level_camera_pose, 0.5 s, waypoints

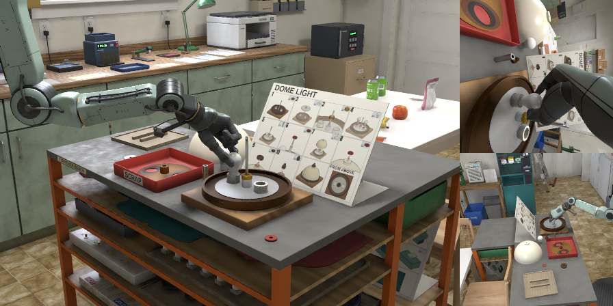R 2 490 1433, 58 79 -19, 31 0 95, 22, tips 19 27 148, 20 84 149, 8 53 82, -13 48 73. Base. Camera 606, 0 31 95, 100 1 0
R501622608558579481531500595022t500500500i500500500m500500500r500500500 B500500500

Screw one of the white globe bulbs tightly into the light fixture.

R501623609546579459567500574007t502514497i502488497m500501494r500502496
